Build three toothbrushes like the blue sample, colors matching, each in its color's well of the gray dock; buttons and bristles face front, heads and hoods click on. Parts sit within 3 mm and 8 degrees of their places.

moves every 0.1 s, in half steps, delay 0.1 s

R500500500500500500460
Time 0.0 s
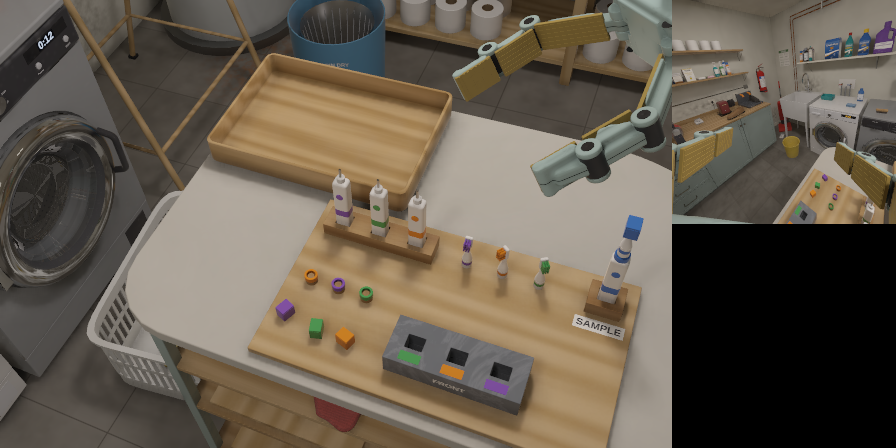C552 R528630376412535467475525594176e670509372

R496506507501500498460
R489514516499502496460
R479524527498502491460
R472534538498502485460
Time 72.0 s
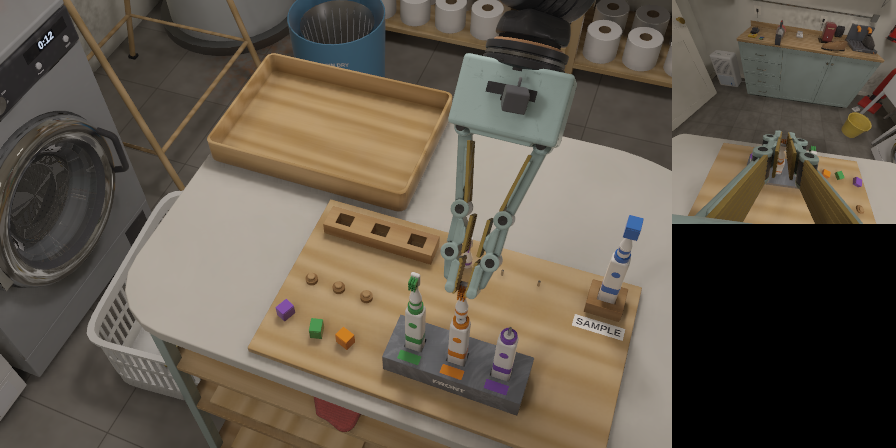C552 R524683371472571435408500540011e620536394

R500518500
R500520500
R500518500
R498520499
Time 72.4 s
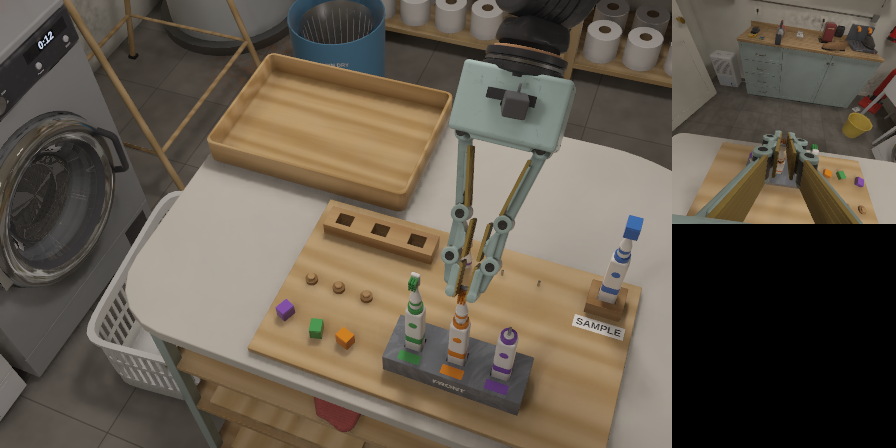C552 R524685371472570435408499539010e619537394

R499520498
hold
hold
hold
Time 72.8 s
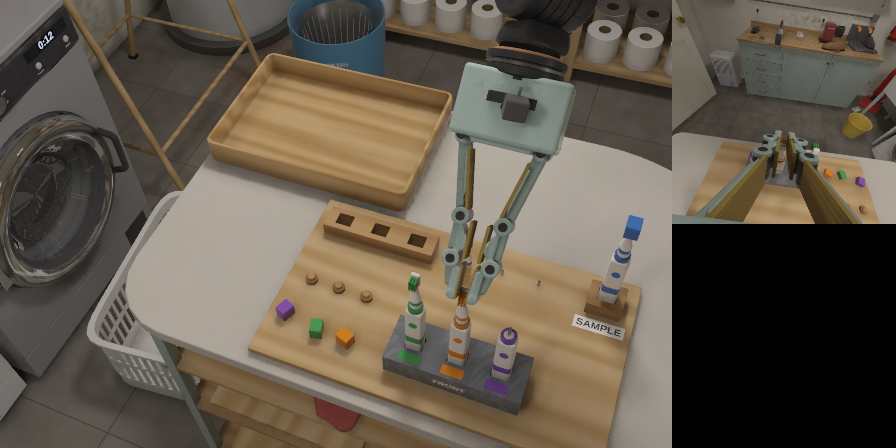C552 R524686371472570435408500540010e619537395

R498508499
R498502499501500498513
R498500499
hold
hold
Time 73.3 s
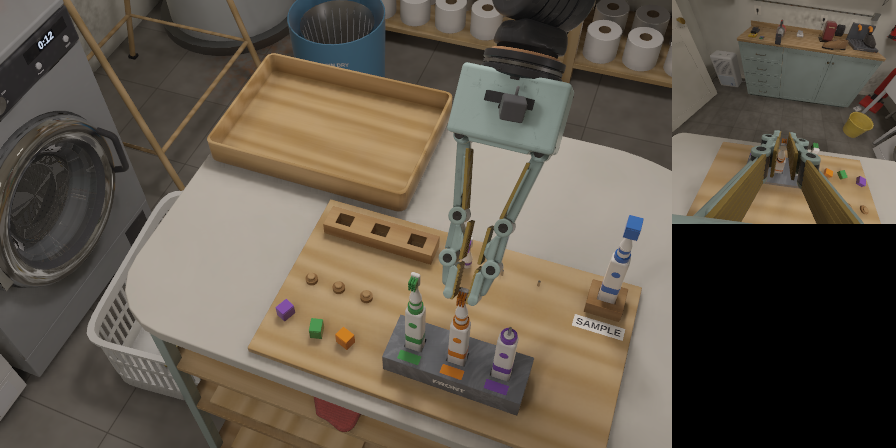C552 R524686371472571435408500539024e618537394

hold
hold
R500486500
R499472502500502500513
R503464511500504500500
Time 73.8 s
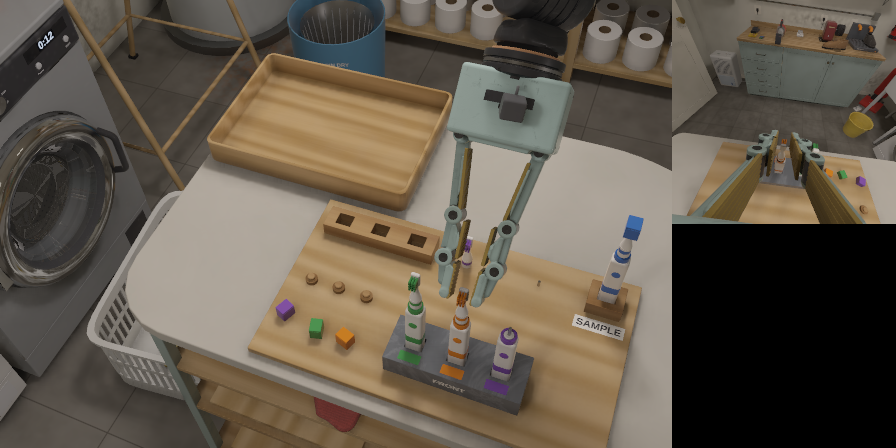C552 R524684371472571435408500540024e620536394

R506468523500508500500
R510486543500510500500
R515508563500514500500
R514532577500520500500
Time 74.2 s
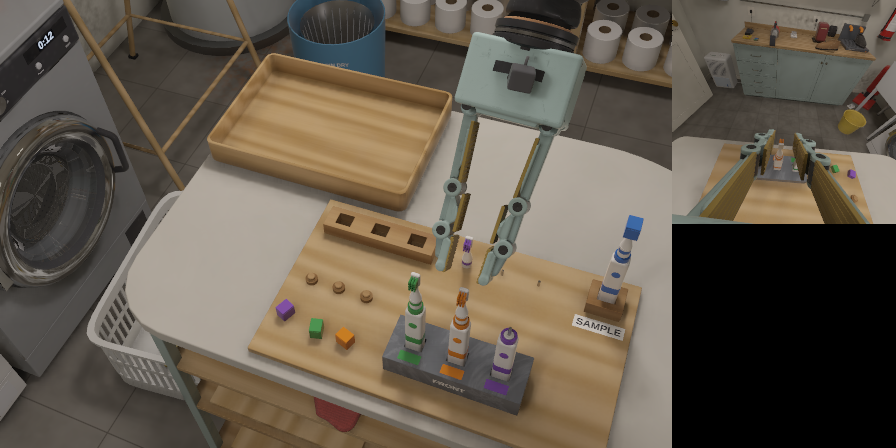C552 R526679378468571437411500546037e626533396

R519544583500526500500
R518552585500530500500
R518558585502530501500
R518562579502530499500
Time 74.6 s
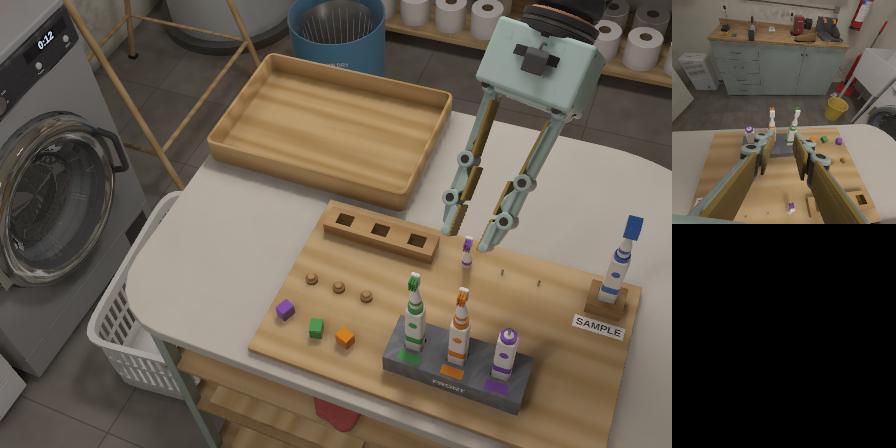C552 R529689396456570444422500562037e627536407

R516566572502528499500
R513568562502524499500
R510566551504520499500
R509558534504516499500
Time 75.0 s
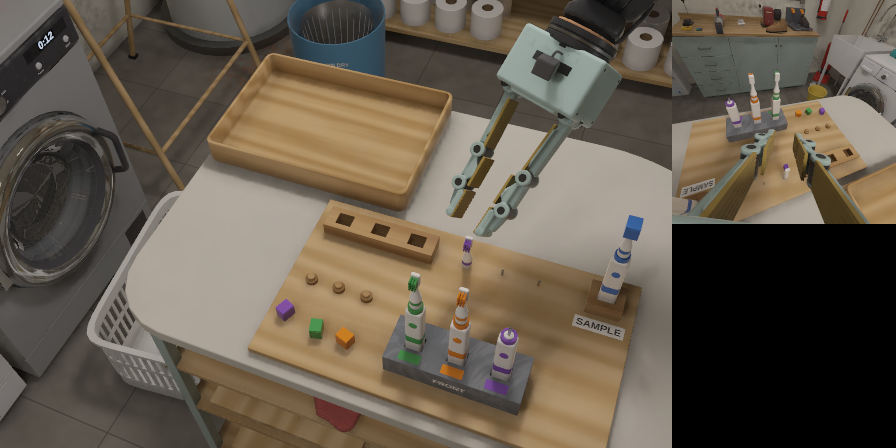C552 R533704411446570453435501576037e625543418

R504548520502510499500
R502536509502506499500
R499526502
R501512498
